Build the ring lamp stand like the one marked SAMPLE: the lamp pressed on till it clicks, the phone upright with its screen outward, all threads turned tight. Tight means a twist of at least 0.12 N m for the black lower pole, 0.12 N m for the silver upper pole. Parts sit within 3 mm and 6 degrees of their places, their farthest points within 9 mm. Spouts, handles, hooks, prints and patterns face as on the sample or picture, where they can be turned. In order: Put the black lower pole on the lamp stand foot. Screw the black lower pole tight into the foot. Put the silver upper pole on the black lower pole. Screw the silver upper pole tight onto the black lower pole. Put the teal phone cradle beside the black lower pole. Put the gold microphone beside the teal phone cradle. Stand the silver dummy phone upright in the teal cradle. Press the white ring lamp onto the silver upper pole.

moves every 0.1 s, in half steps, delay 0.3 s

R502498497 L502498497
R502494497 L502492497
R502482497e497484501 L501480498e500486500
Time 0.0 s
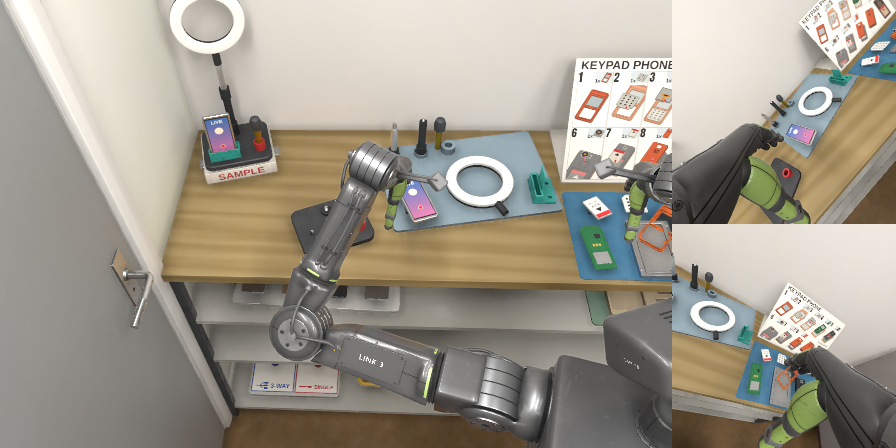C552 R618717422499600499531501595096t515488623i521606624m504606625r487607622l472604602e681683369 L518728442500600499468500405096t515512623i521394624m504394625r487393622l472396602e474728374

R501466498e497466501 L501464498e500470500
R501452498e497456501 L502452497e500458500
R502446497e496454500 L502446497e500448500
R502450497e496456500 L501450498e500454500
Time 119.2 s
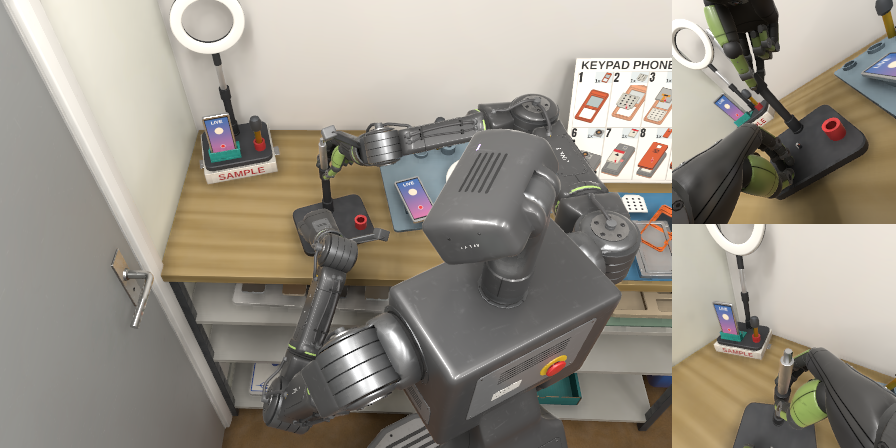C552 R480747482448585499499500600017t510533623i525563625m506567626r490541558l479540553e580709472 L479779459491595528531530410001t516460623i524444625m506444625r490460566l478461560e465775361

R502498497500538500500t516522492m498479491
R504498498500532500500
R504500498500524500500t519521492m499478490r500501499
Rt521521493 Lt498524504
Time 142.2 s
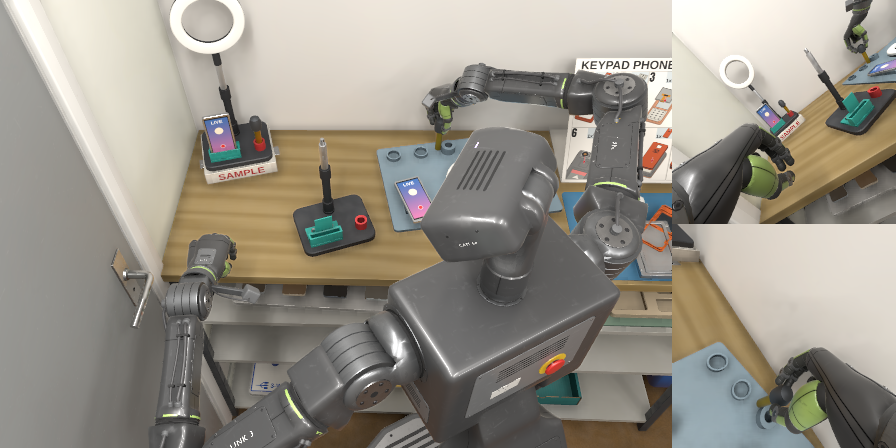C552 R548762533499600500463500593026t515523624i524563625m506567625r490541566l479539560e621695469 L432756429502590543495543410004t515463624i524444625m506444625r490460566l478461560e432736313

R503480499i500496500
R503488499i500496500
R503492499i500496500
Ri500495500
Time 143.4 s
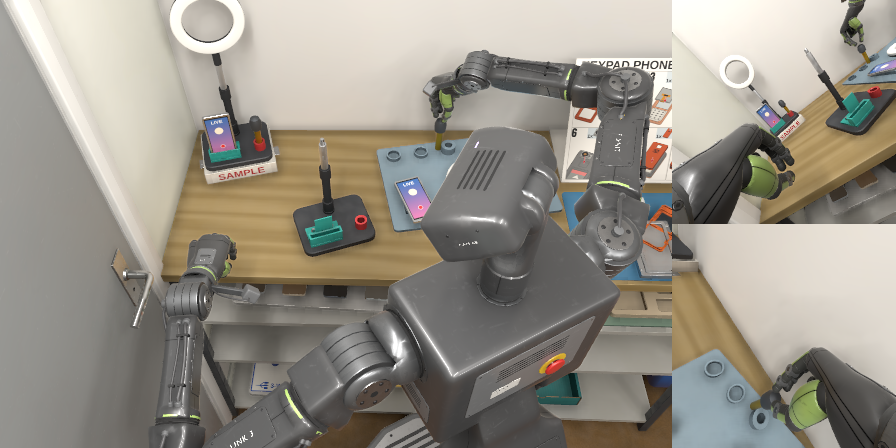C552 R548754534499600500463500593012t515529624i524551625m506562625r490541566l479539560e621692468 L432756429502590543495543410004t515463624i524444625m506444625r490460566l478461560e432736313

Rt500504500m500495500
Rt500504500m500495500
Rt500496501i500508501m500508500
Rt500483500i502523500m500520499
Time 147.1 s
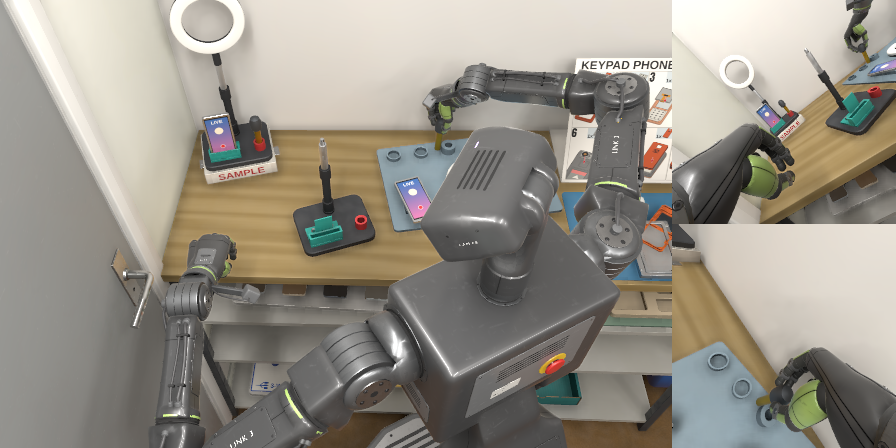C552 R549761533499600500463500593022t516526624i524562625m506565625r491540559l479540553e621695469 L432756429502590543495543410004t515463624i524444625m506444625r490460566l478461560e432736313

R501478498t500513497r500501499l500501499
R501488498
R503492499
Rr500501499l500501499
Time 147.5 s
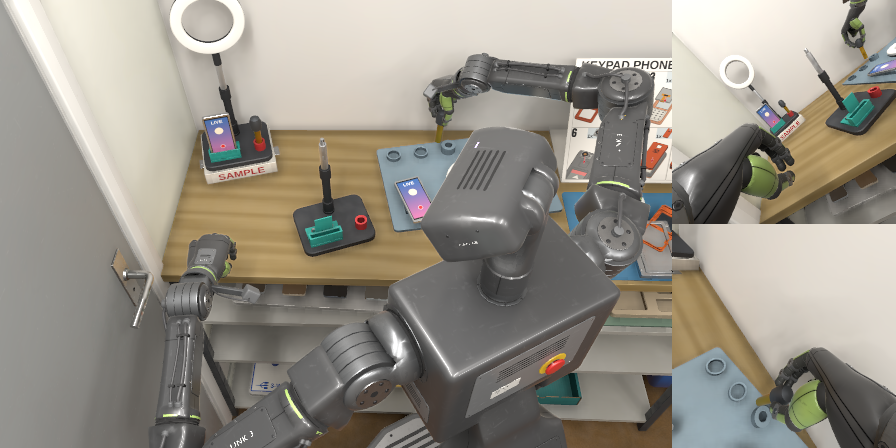C552 R549755533499600500463500593022t516526624i524562625m506565625r490541557l479540552e622692468 L432756429502590543495543410004t515463624i524444625m506444625r490460566l478461560e432736313

R501496498
hold
Rt501514497
Rt501514496
Rt501515496m500491496
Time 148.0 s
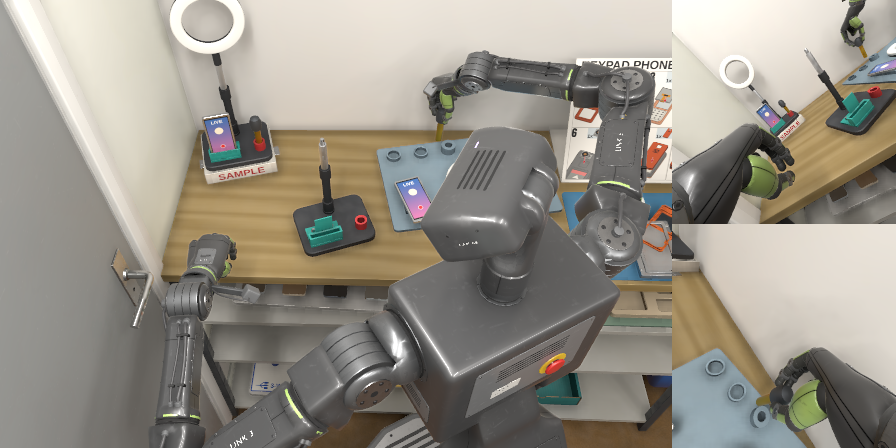C552 R549754533499600500463500593022t515526624i524562625m506565625r490542556l478542551e622692468 L432756429502590543495543410004t515463624i524444625m506444625r490460566l478461560e432736313

R499494494
R495486490500498500500t501515496i499494498
R480482473501494498500t501516496
R462486449501492498500
R446494429501490498500i499493498
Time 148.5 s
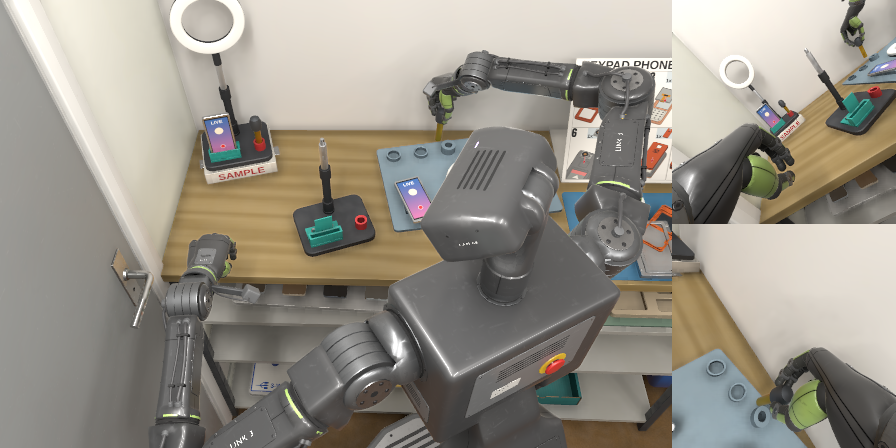C552 R548753532499600500463500593022t516527624i524562625m506564625r490542556l478542551e622691468 L432756429502590543495543410004t515463624i524444625m506444625r490460566l478461560e432736313

R435500420499488497500t501517495m500490496e472486506
R433502416500486496500e464482508
R434502414502488497500e461486508
R434498414501488498500e457486508
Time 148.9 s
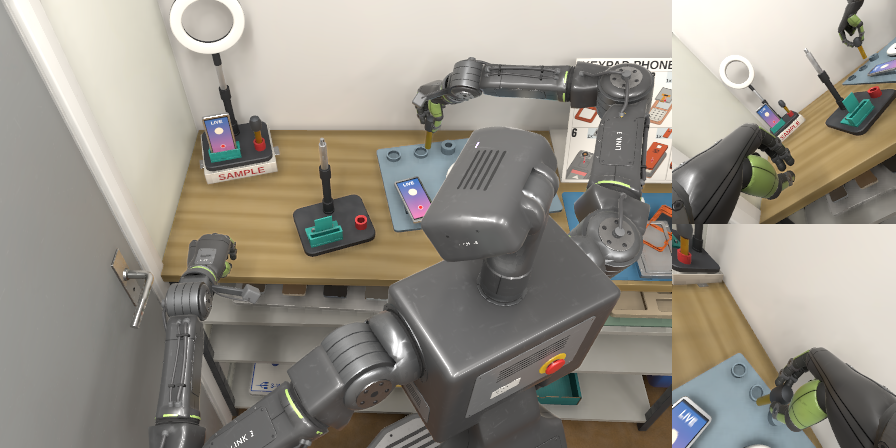C552 R537752519501600500456500590022t516527624i524562625m506564625r490542556l478542551e619689469 L432756429502590543495543410004t515463624i524444625m506444625r490460566l478461560e432736313

R434496414498488499500
R436492416498488499500
R434488417498488499500
R434486417500490500500e437482502
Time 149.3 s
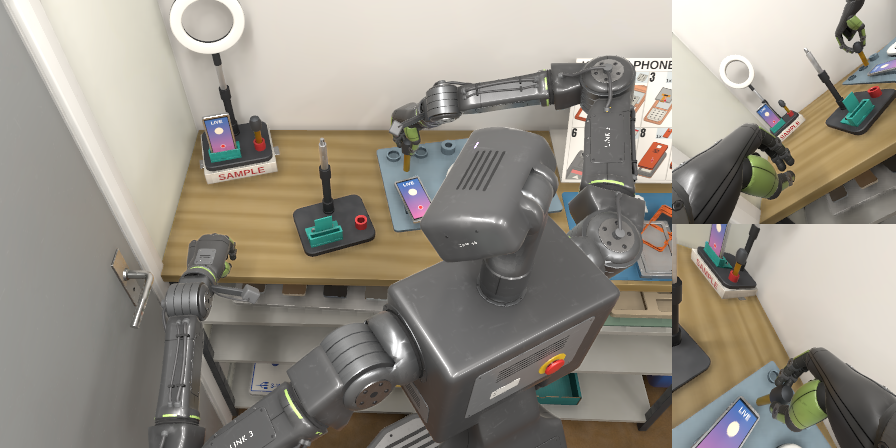C552 R523752501503600501448500585022t516527624i524562625m507564625r490542556l478542551e610686470 L432756429502590543495543410004t515463624i524444625m506444625r490460566l478461560e432736313

R434484417500490500500e432480499
R440484423500490500500e434482495
R446486432499492502500e439488494
R458496447499494502500
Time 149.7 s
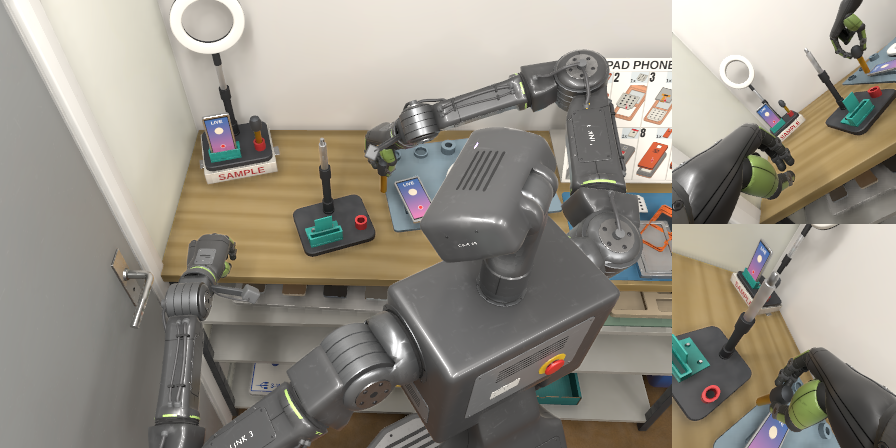C552 R508750483504600502441501581022t516527624i524562625m507564625r490542556l478542551e596683471 L432756429502590543495543410004t515463624i524444625m506444625r490460566l478461560e432736313

R475512465500494500500
R489520481
R498520492
R501514498499500502500
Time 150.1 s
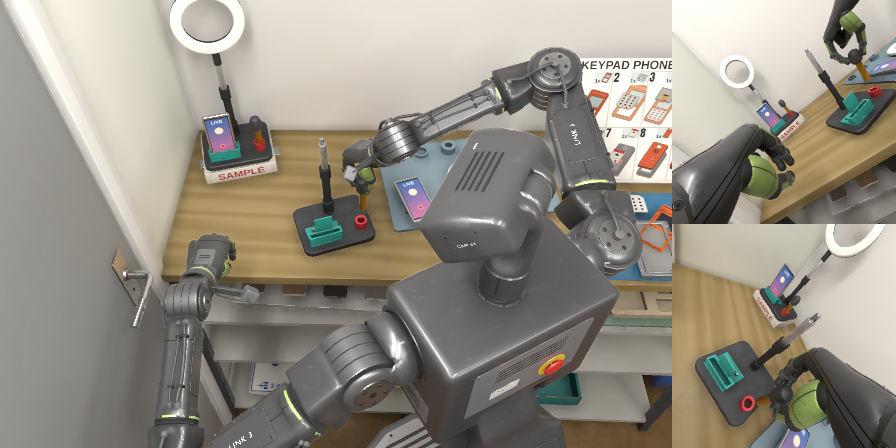C552 R499750471504600502437501578021t516527624i524562625m507564625r490542556l478542551e586681470 L432756429502590543495543410004t515463624i524444625m506444625r490460566l478461560e432736313

R503508499
hold
hold
hold
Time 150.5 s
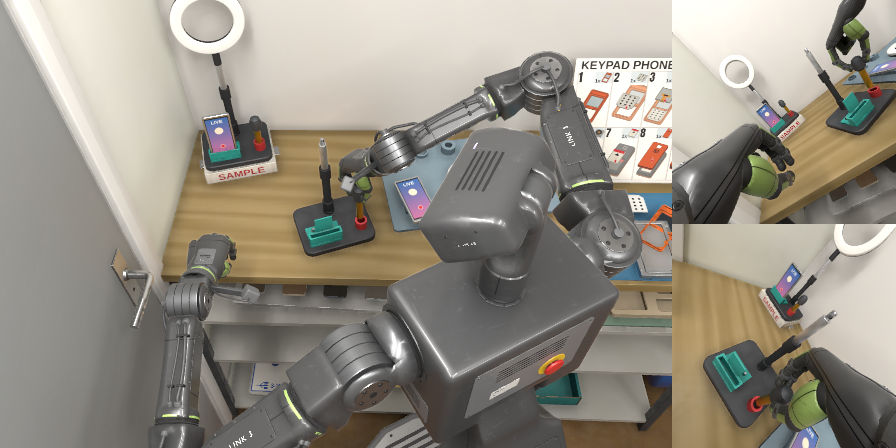C552 R498753470503600501437501577021t516527624i524562625m507564625r490542556l478542551e584684470 L432756429502590543495543410004t515463624i524444625m506444625r490460566l478461560e432736313

R504504500
R506508502497500501500
R506510499
R504508498
R504510498
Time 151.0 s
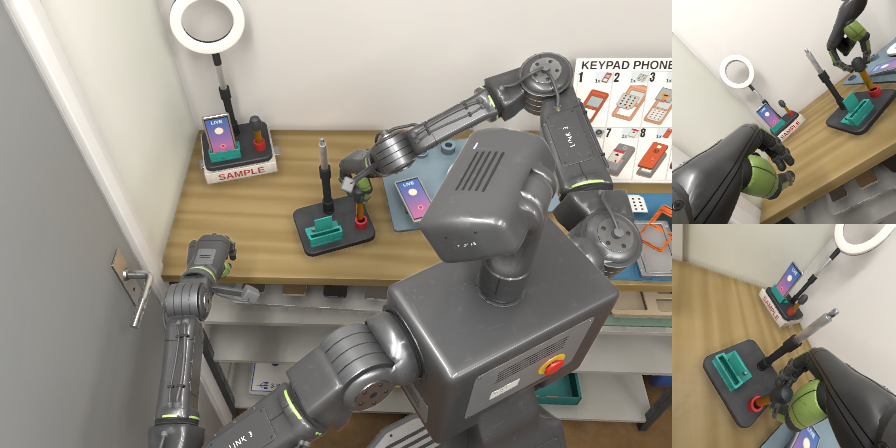C552 R498755470503600500437502577021t516527624i524562625m507564625r490542556l478542551e585685471 L432756429502590543495543410004t515463624i524444625m506444625r490460566l478461560e432736313

R503508499
R503508499
R503506499
hold
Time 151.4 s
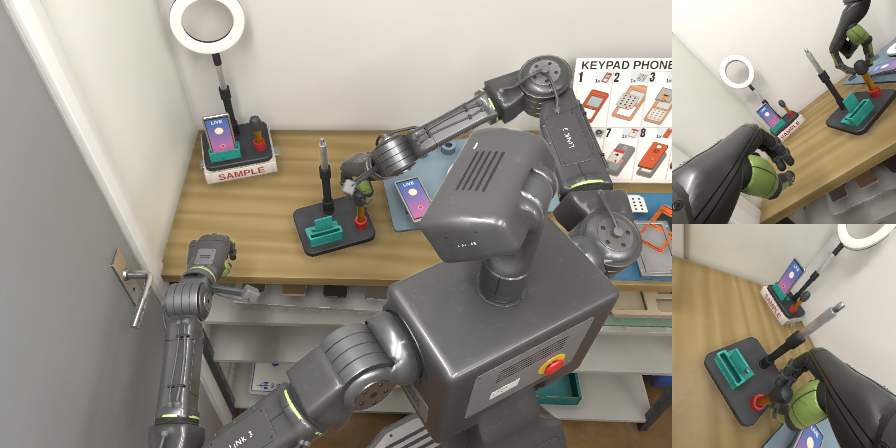C552 R498757470503600500437502577021t516527624i524562625m507564625r490542556l478542551e585686471 L432756429502590543495543410004t515463624i524444625m506444625r490460566l478461560e432736313

hold
hold
R503506499
R503514499
R503518499e493506500
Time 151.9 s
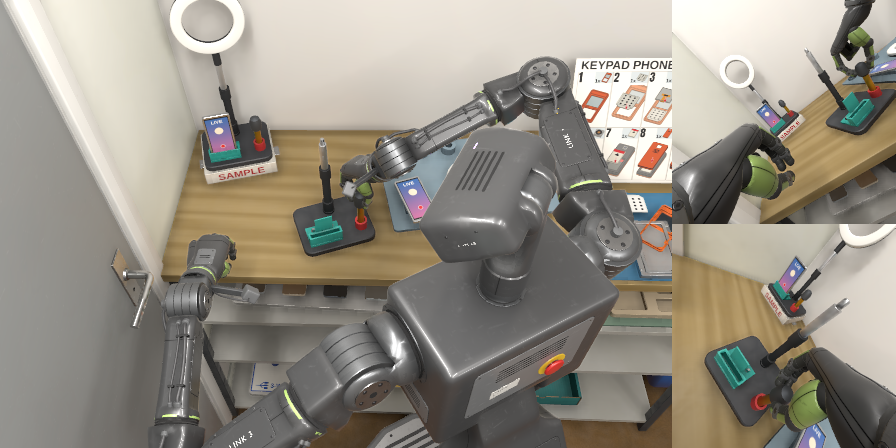C552 R498758470503600500437502577021t516527624i524562625m507564625r490542556l478542551e585687471 L432756429502590543495543410004t515463624i524444625m506444625r490460566l478461560e432736313

R503514499
R503506499
R504506498
hold
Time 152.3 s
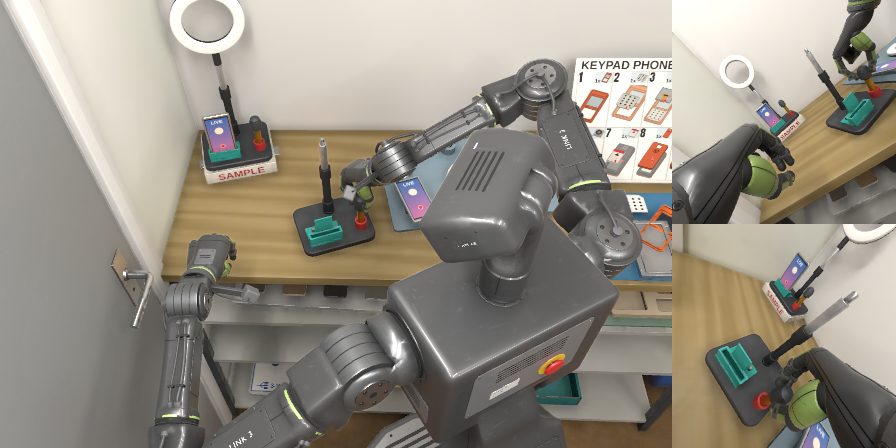C552 R498761471503600500437502578021t516527624i524561625m507564625r490542556l478542551e584688471 L432756429502590543495543410004t515463624i524444625m506444625r490460566l478461560e432736313

hold
Rt501509498i499497499m499495498
Rt500501500i500501500m500500501
Rt500498500i500502500m500502500
Rt500496500i500504500m501504500
Rt500490500i500513500m500511499r500499502l500499501
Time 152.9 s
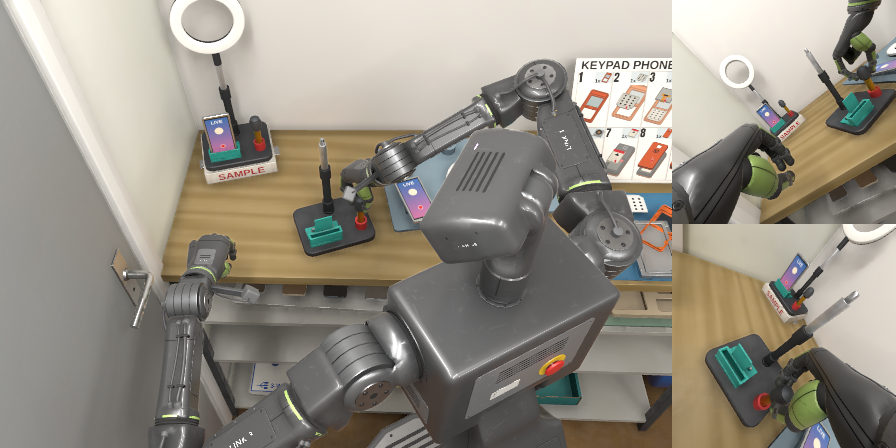C552 R498761470503600500437502578022t516526624i524562625m506565625r490542556l478542551e584688471 L432756429502590543495543410004t515463624i524444625m506444625r490460566l478461560e432736313

Rt500489500i500513501m500512500r500498506l501498505
Rt500494500m499509500r500499505l500499504
Ri500504500m500503500r500499503l501498504
Ri500502500r500500502l500499504
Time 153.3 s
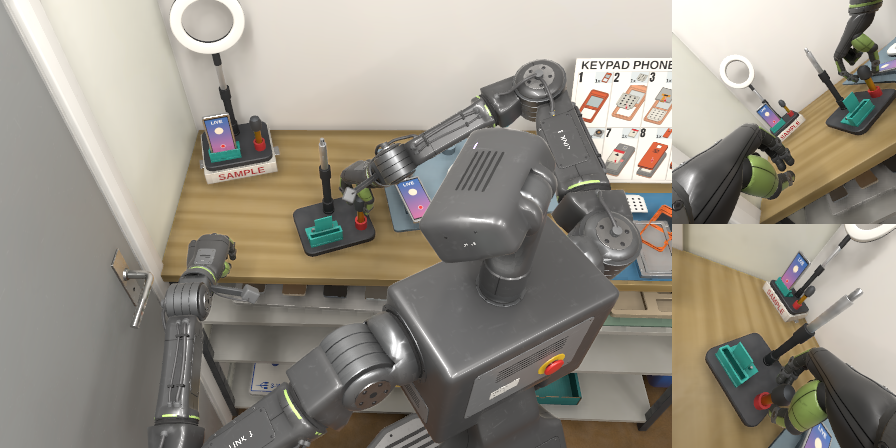C552 R498762470503600500437502577041t516517624i524573625m507574625r490541558l478540552e584688471 L432756429502590543495543410004t515463624i524444625m506444625r490460566l478461560e432736313

Rr500500502l501499504
R503490499r500500502l500501503
R503476499r500500502l500500502
R503464499r500500502l500500501
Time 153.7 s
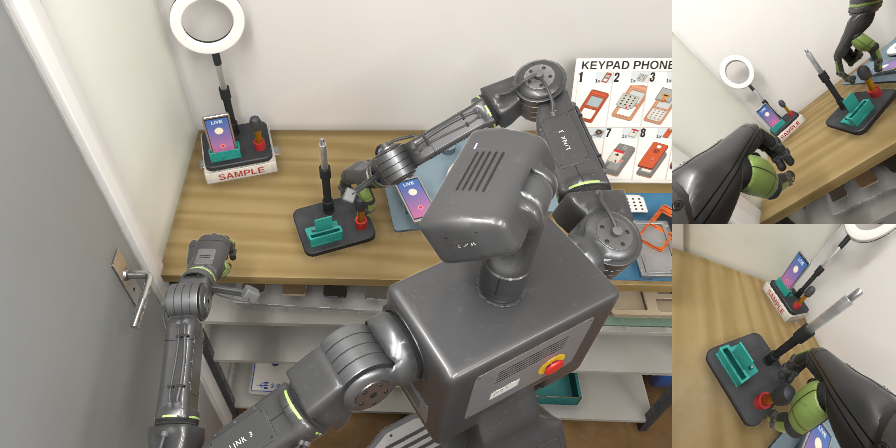C552 R498762470503600500437502577047t515516624i524577626m507578625r490541562l478539558e584688471 L432756429502590543495543410004t515463624i524444625m506444625r490460566l478461560e432736313

R503458499r500500502
R508464503500494500500r500500502
R515478507500486500500
R526496515500476500500
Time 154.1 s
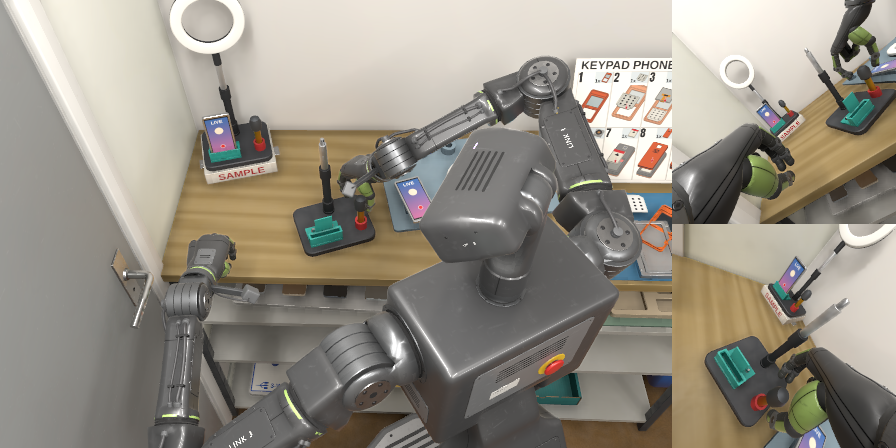C552 R498756470503600500437502577047t515516624i524577626m507578625r490541565l478539559e585685471 L432756429502590543495543410004t515463624i524444625m506444625r490460566l478461560e432736313

R535510520501468503500e554508504
R540520523499464502500t500488500i500512500m500512500
R541522524499464502500t500483500i500518500m500518500
R541524524500464500500
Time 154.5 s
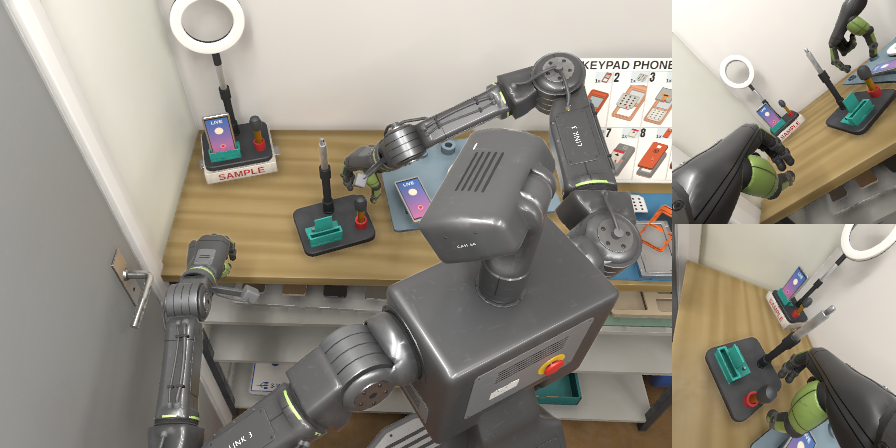C552 R503754473502600501425501566047t515516624i524577626m507578625r490541566l478539559e594685471 L432756429502590543495543410004t515463624i524444625m506444625r490460566l478461560e432736313

R541522522500462500500
R541520522499462502500
R541520524499464502500
R541520524500464500500
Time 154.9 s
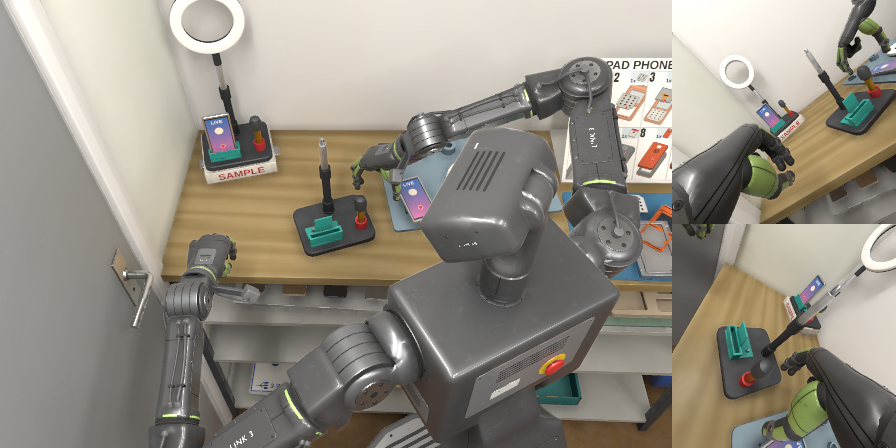C552 R511760479502600501410501543080t515500624i524595626m507595625r490541566l478539559e606689472 L432756429502590543495543410004t515463624i524444625m506444625r490460566l478461560e432736313

R541518524500462500500
R541514524502462501500
R541512524502462501500
R541510522499462502500
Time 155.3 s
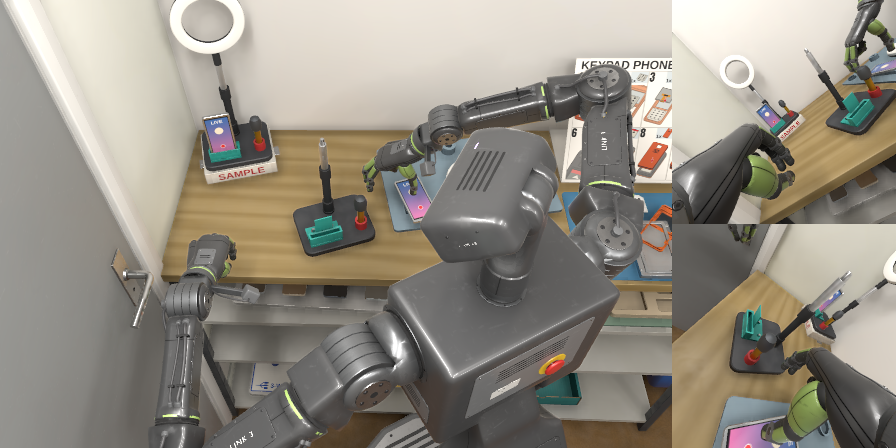C552 R519764484501600500401501517082t515499624i524595626m507595625r490541566l478539559e615693471 L432756429502590543495543410004t515463624i524444625m506444625r490460566l478461560e432736313

R541510522497462501500
R536510518499466502500
R527512513499470502500
R517512506500478500500e496512502
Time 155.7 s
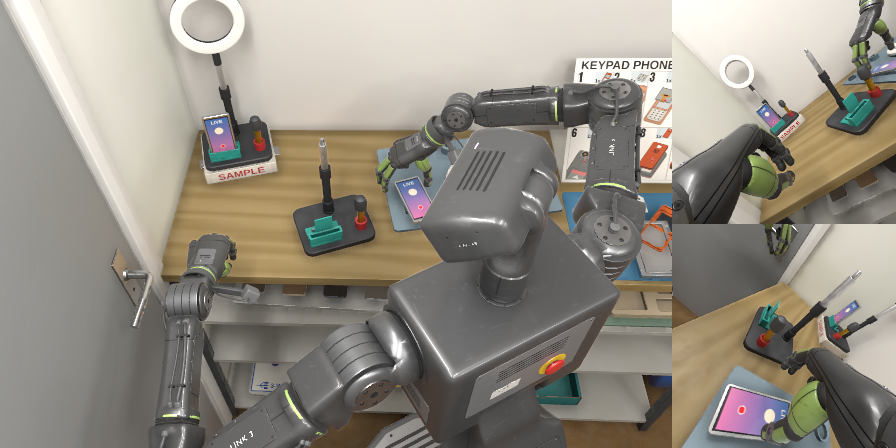C552 R527767489499600500401499490082t515499624i524595626m507595625r490541566l478539559e620701470 L432756429502590543495543410004t515463624i524444625m506444625r490460566l478461560e432736313

R508510503500486500500e491504503
hold
R501502498500498500500
hold
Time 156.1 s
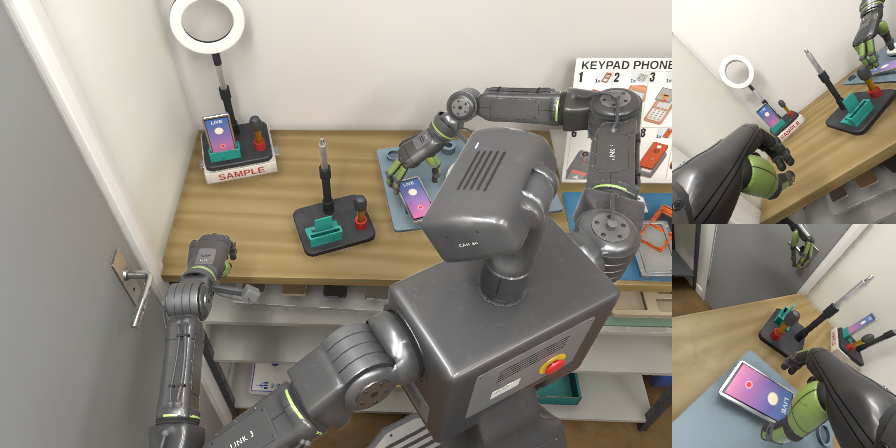C552 R531769491498600499404498473082t515499624i524595626m507595625r490541566l478539559e620705470 L432756429502590543495543410004t515463624i524444625m506444625r490460566l478461560e432736313

hold
hold
R500508500500498500500t500504500m499498500
R499518502t500510501i500497500m499495500r500500499l501500499
R499528502498498499500t500504500i500499500m500497500r500499500l501500500
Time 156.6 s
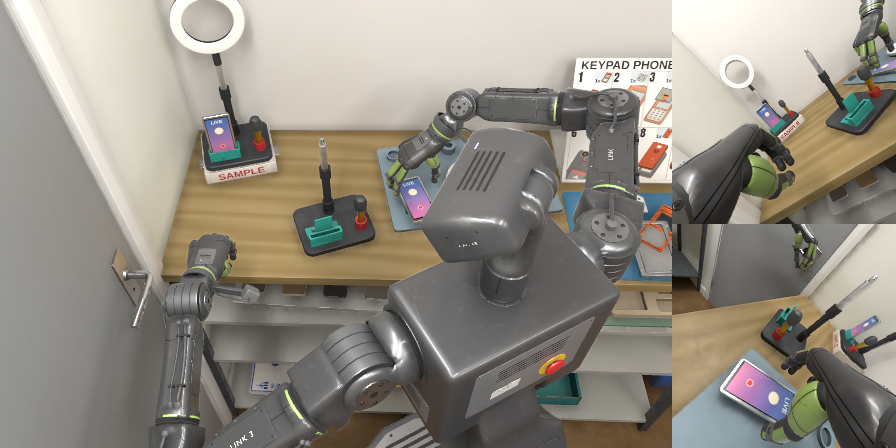C552 R531770491499600499404498472082t515499624i524595626m507595625r490541566l478539559e620705470 L432756429502590543495543410004t515463624i524444625m506444625r490460566l478461560e432736313

R502532501t500510500i500495500m500494500r500500498l500501498
R503528499t499500500m500497501r500500501l500500501
R503518499
Ri500498500
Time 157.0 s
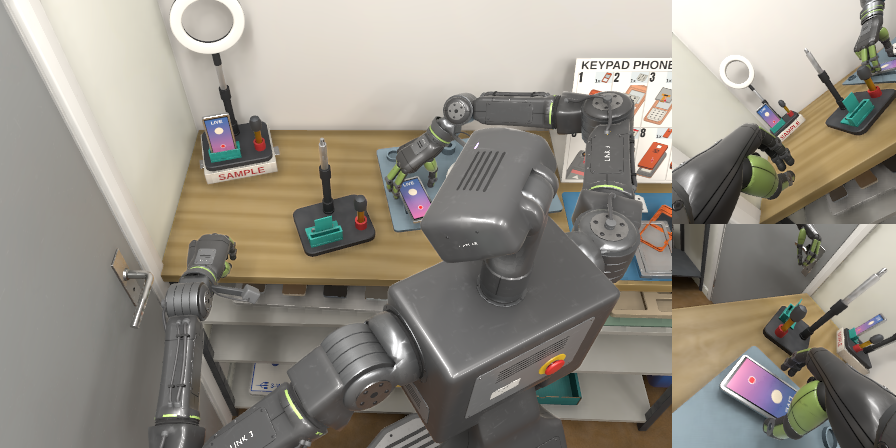C552 R530775492499600498404499471071t516506625i524593626m506591625r490540565l479539559e618708470 L432756429502590543495543410004t515463624i524444625m506444625r490460566l478461560e432736313

hold
R501498498
Rt500502500i500496500m500495500
hold
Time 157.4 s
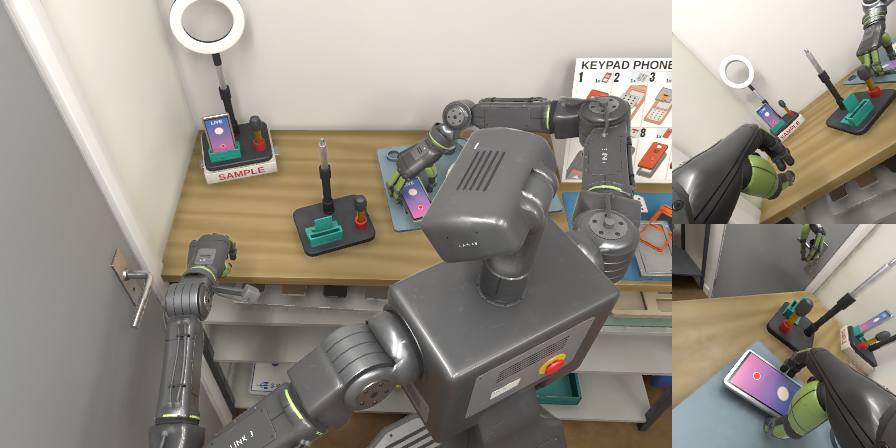C552 R531778492499600498404499471069t515505625i524589626m506589626r490540566l479539560e618709470 L432756429502590543495543410004t515463624i524444625m506444625r490460566l478461560e432736313

Rm500495499
Rt500502499i500496499m500495499
Ri500496500m500499500
Rt500498500i500495500
Rt500505500i500498500m500498499
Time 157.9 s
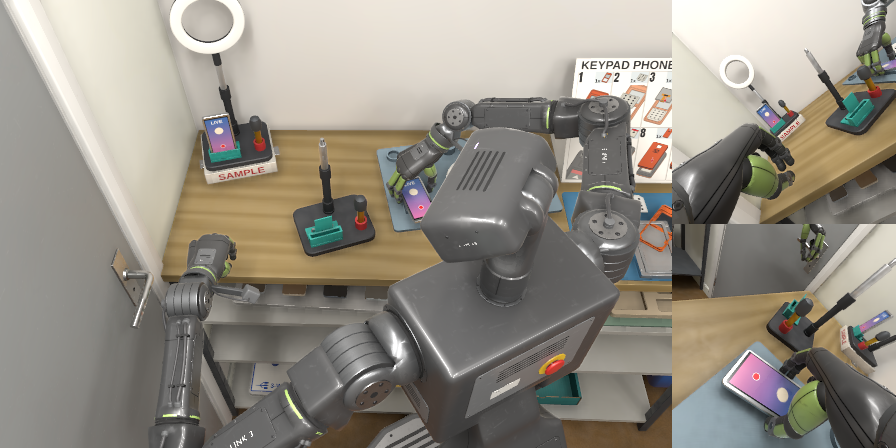C552 R531778492499600498404499471063t515507625i524585626m506584625r490540566l479539560e618710470 L432756429502590543495543410004t515463624i524444625m506444625r490460566l478461560e432736313

Rt501516500i499494500m500492499r500500497l500500498
Rt502528497i499490499m500488497l501500497
Rt502528497i499488499m500488498
Rt502527496i499486498m500486497r500500497l501501497
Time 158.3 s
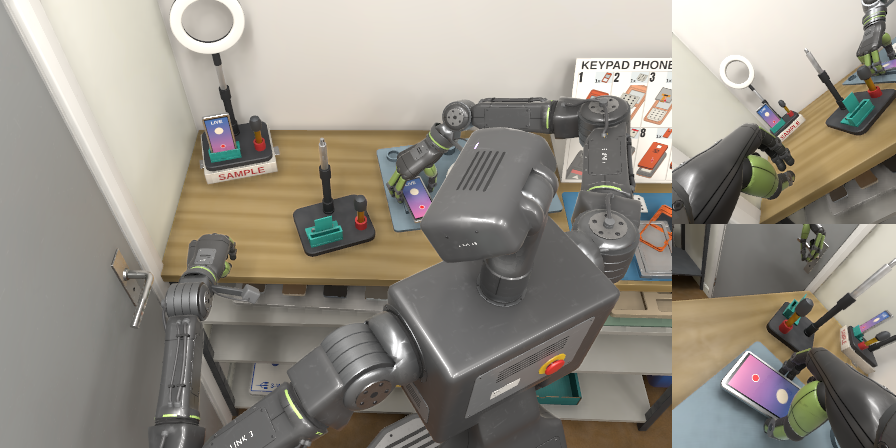C552 R531778492499600498404499471061t515507624i524583625m506583625r490540566l479539560e618710470 L432756429502590543495543410004t515463624i524444625m506444625r490460566l478461560e432736313

hold
Rr500500497l500500498
Rt501527496r500500497l500500498
hold
Rr500500497l500501498
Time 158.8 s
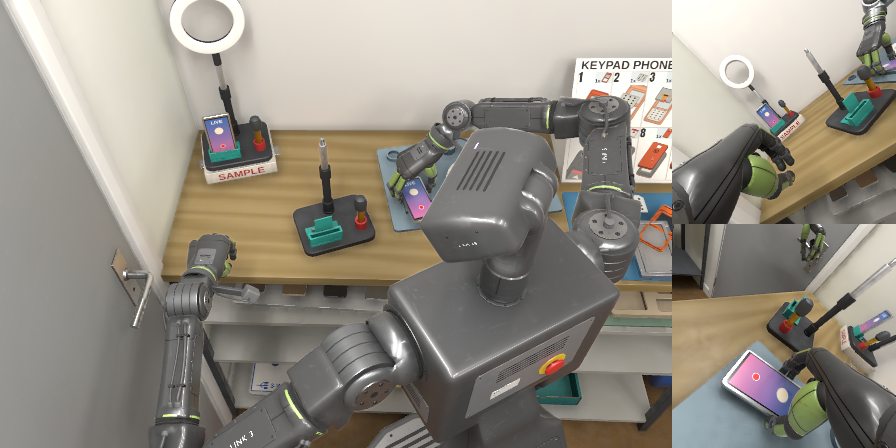C552 R531778492499600498404499471058t515509625i523582625m506582625r491540561l479540555e618710470 L432756429502590543495543410004t515463624i524444625m506444625r490460566l478461560e432736313

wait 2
Rr499501499l500501498
R501492498
R501484498
R503476499r500501499l500501499
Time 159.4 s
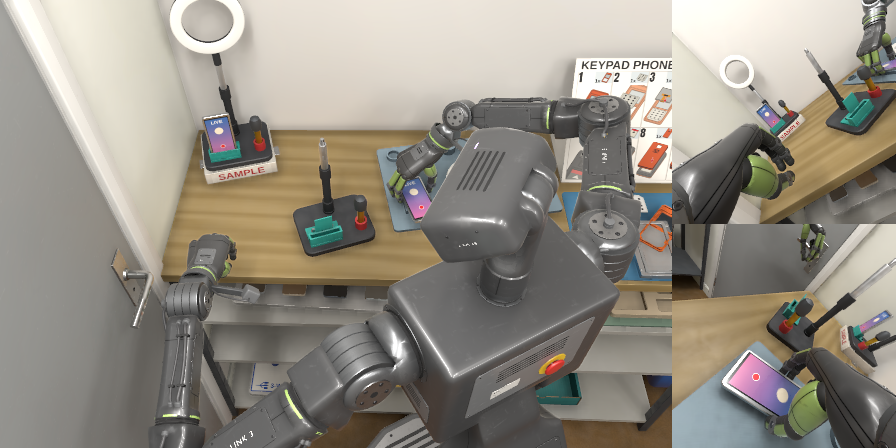C552 R531778492499600498404499471058t515509625i523582625m506582625r491540558l479540553e618710470 L432756429502590543495543410004t515463624i524444625m506444625r490460566l478461560e432736313

R503468499
R501466498
R501474498r500502499
R503484499
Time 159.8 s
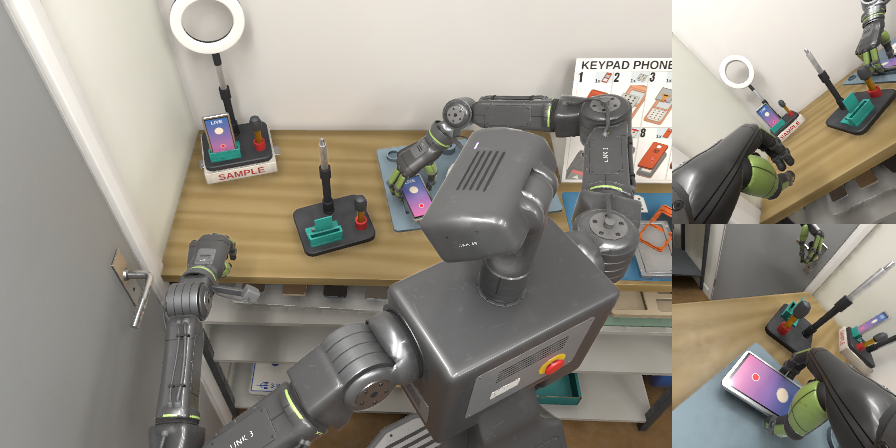C552 R531775492499600498404499471058t515509625i523582625m506582625r490541557l478542551e618708470 L432756429502590543495543410004t515463624i524444625m506444625r490460566l478461560e432736313

R503490499
R501492498
hold
hold
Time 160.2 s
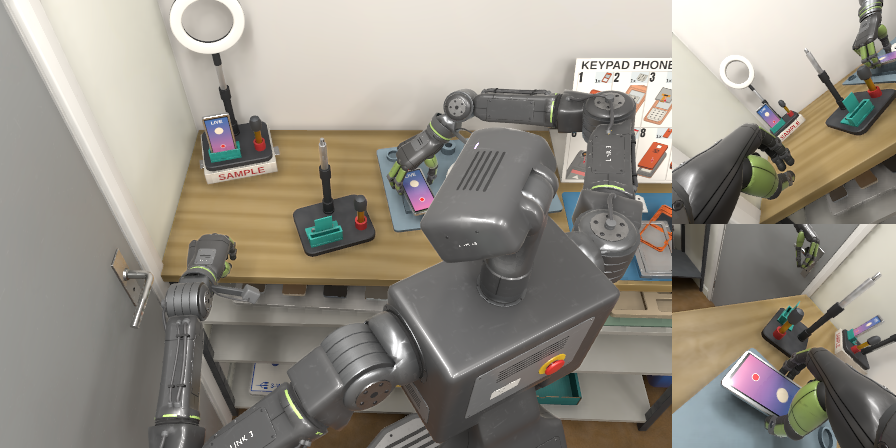C552 R531770492499600498404499471058t515509625i523582625m506582625r490543556l478542551e619706470 L432756429502590543495543410004t515463624i524444625m506444625r490460566l478461560e432736313

hold
R500484496504500500500e502484501
R497468491511498502500
R485448479520498506500
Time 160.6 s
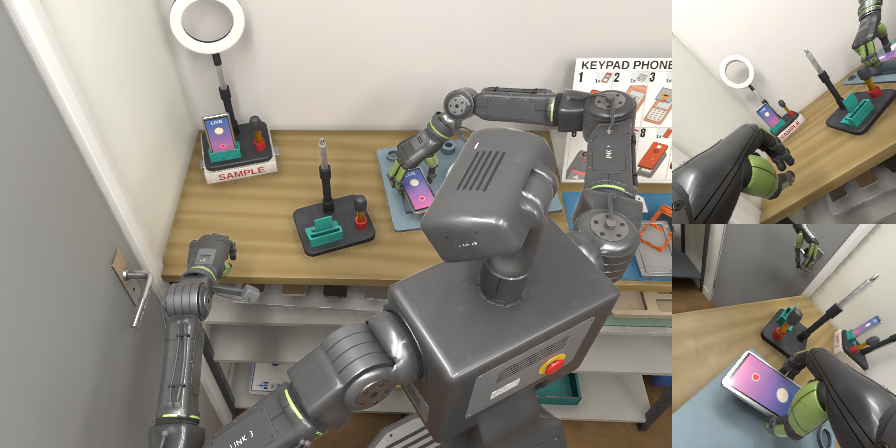C552 R530770492499600498404499471058t515509625i523582625m506582625r490543556l478542551e619706470 L432756429502590543495543410004t515463624i524444625m506444625r490460566l478461560e432736313

R475436465528496508500
R465434454534496510500
R459442450534496510500e498450496
R455452447533496512500
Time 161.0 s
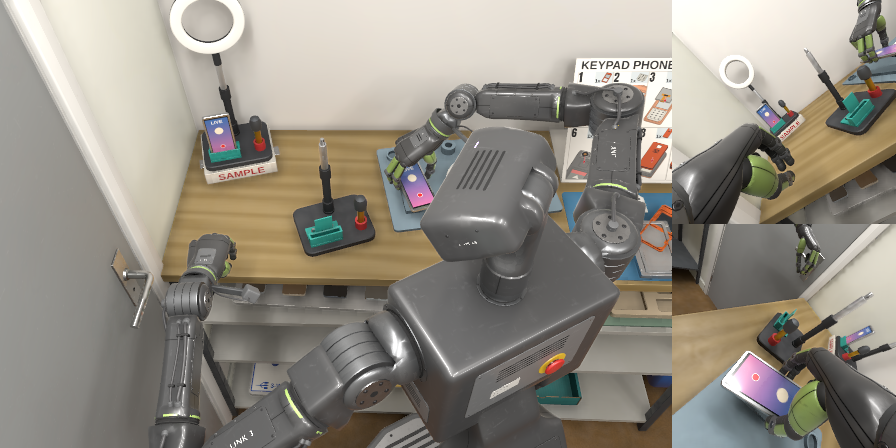C552 R527761488496599512405499469058t515509625i523582625m506582625r490543556l478542551e622700469 L432756429502590543495543410004t515463624i524444625m506444625r490460566l478461560e432736313

R456460450535498513500
R457468453535498513500
R457470453535498513500
R456476455535498513500
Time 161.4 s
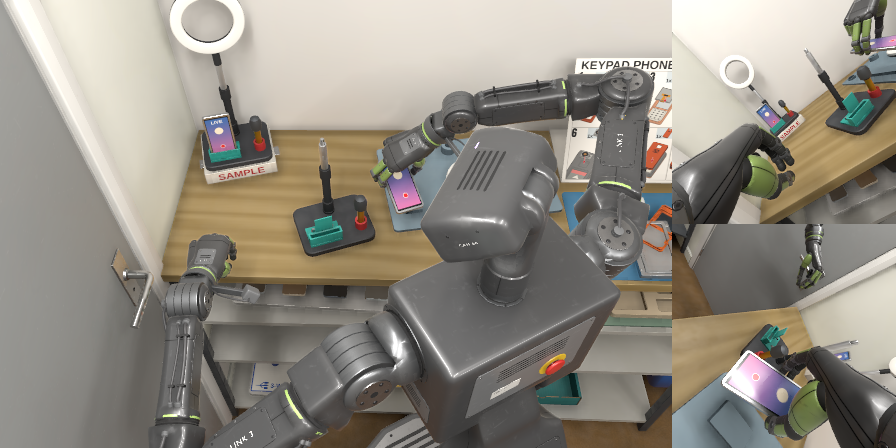C552 R518750479488592537406500467058t515509625i524582625m506582625r490543556l478542551e620690469 L432756429502590543495543410004t515463624i524444625m506444625r490460566l478461560e432736313

R457480460535500513500
R456484462536500514500e441518514
R456486465536500514500
R458488466536500514500
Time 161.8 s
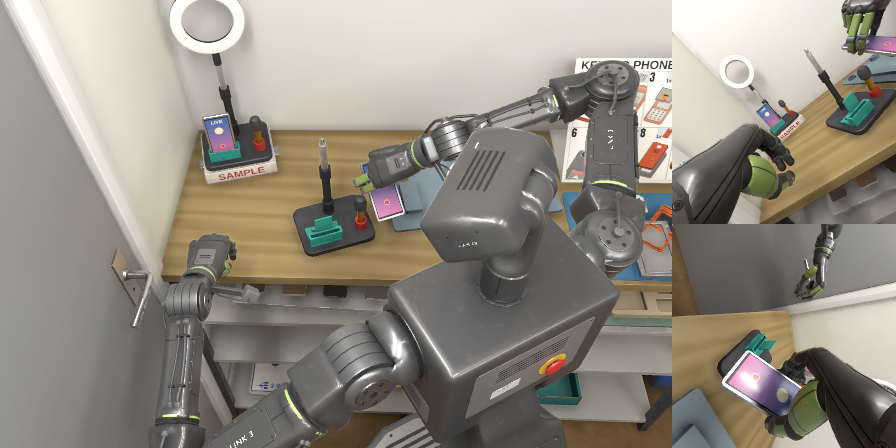C552 R508745470480578559406501466058t515509625i524582625m506582625r490543556l478542551e611690471 L432756429502590543495543410004t515463624i524444625m506444625r490460566l478461560e432736313

R457490467536500514500
R458494468536500511500
R459498471536500511500e420526498
R460502474536502514500e416528493 Le497496501
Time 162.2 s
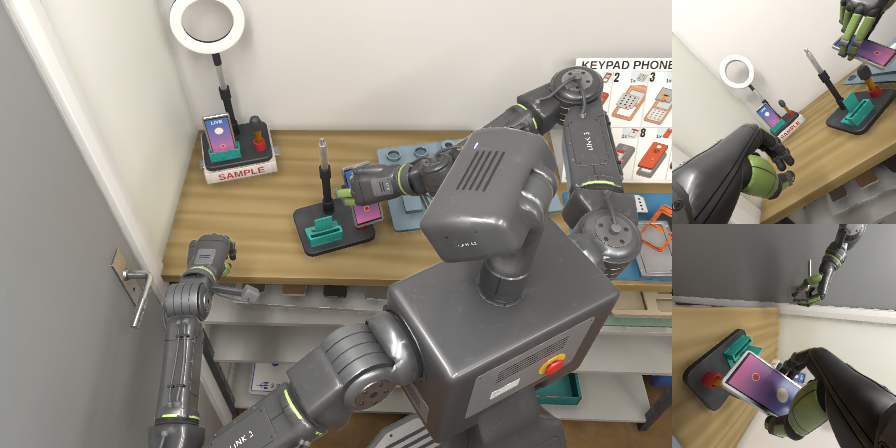C552 R497742464473558577406500467058t515509625i524582625m506582625r490543556l478542551e597696473 L432756429502590543495543410004t515463624i524444625m506444625r490460566l478461560e432736313

R460506474536502514500
R461506479537500512500
R463516483536500511500
R469518489533502512500
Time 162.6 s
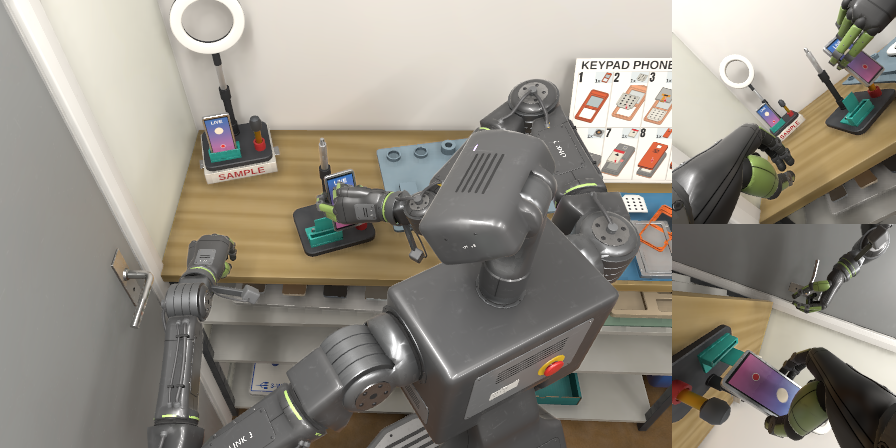C552 R488742459470533590405500468058t515509625i524582625m506582625r490543556l478542551e579702472 L432755429502590543495543410004t515463624i524444625m506444625r490460566l478461560e431735313

R475522494528502511500
R486520500523500508500e480542490
R495518504516500505500e497542493
R501518503508500503500e503538495
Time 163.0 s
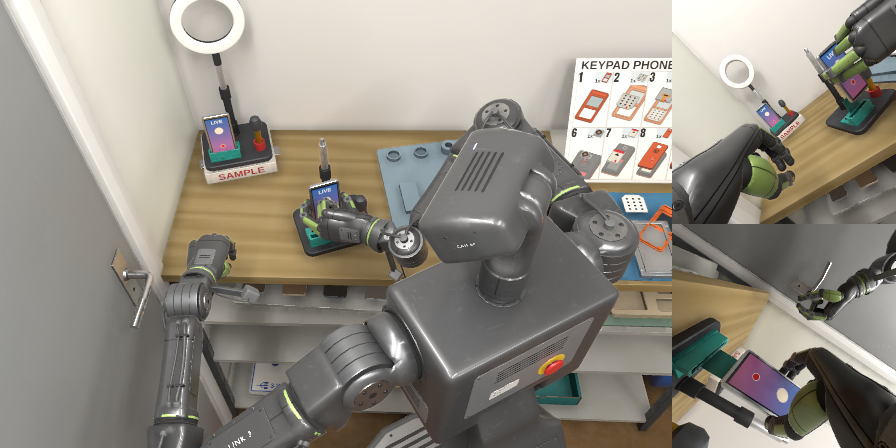C552 R480746457470508595405500470058t515509625i524582625m506582625r490543556l478542551e567711468 L432756429502590543495543410004t515463624i524444625m506444625r490460566l478461560e431735313

R503516499e505530496
R503512499e507526497
Re508520498
hold
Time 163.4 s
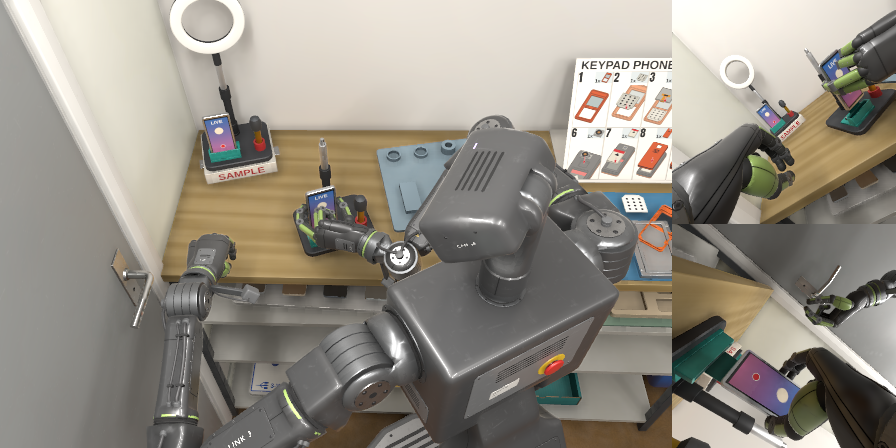C552 R479750457470500595405500470058t515509625i524582625m506582625r490543556l478542551e567719467 L432756429502590543495543410004t515463624i524444625m506444625r490460566l478461560e431735313

hold
hold
hold
R503502502503500499500
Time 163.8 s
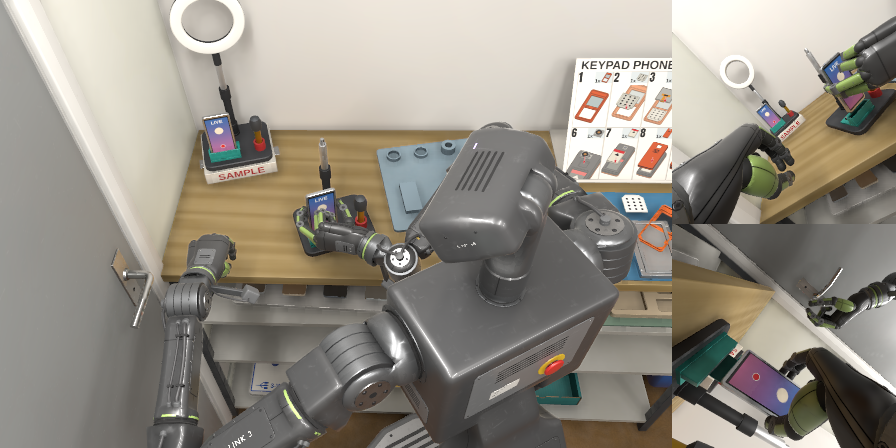C552 R479750457470500595405500470058t515509625i524582625m506582625r490543556l478542551e569721467 L432756429502590543495543410004t515463624i524444625m506444625r490460566l478461560e432735313

R505508508504500500500
R505512510
R505512510503498502500e514520500
R505510508e516526498
R505510503e509522497
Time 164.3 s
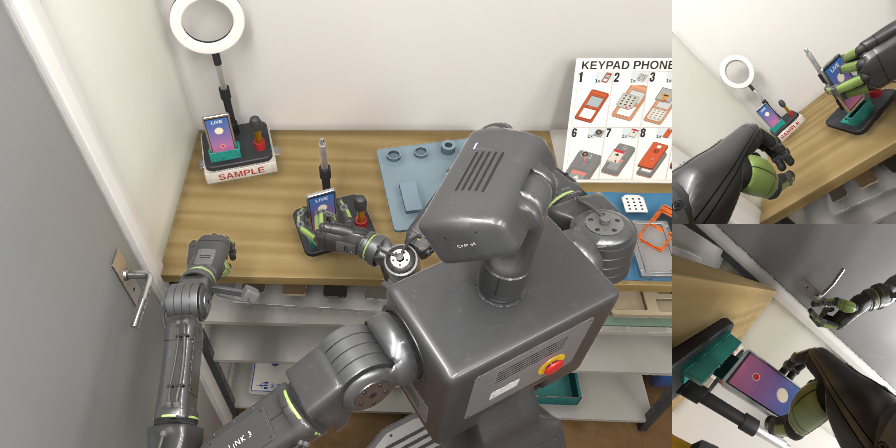C552 R479752459470499595405501470058t515509625i524582625m506582625r490543556l478542551e569722467 L432756429502590543495543410004t515463624i524444625m506444625r490460566l478461560e432735313

R503510499e505518496
R501510498e500512496
R502510501498500499500
R503508499496500500500
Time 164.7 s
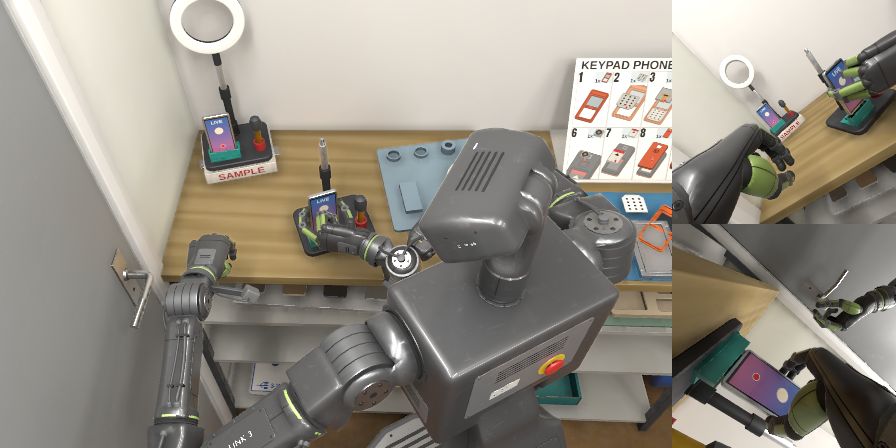C552 R480755460469497595405500469058t515509625i524582625m506582625r490543556l478542551e572727467 L432756429502590543495543410004t515463624i524444625m506444625r490460566l478461560e431735313

hold
Rt503527496m499486497
R503498499
hold
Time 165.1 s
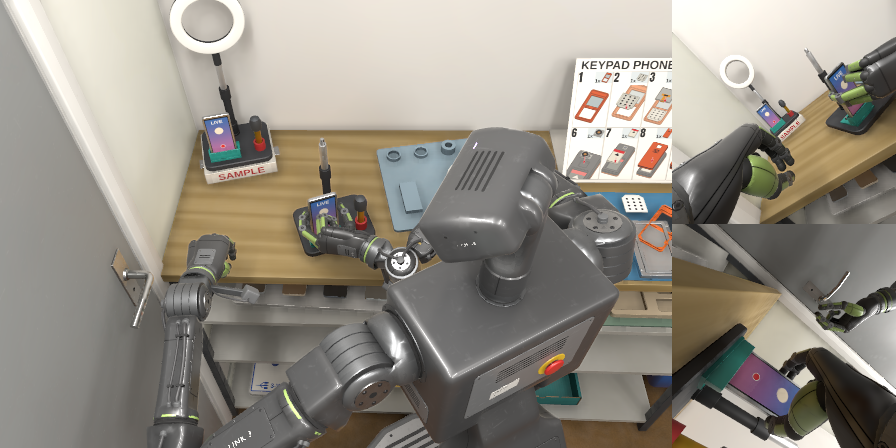C552 R480757460469499595405500469058t515509625i524582625m506582625r490543556l478542551e572728467 L432756429502590543495543410004t515463624i524444625m506444625r490460566l478461560e432735313

hold
hold
R504504498
R504510498498500499500t500528496i500487499
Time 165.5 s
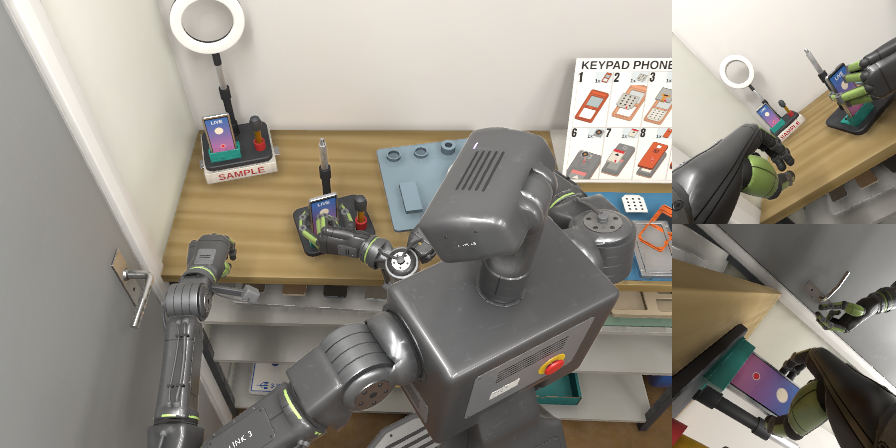C552 R480757460469499595405500469058t516509625i523582625m506582625r490543556l478542551e572728467 L432756429502590543495543410004t515463624i524444625m506444625r490460566l478461560e432735313

R502514497
R502512497
hold
hold
R504500500
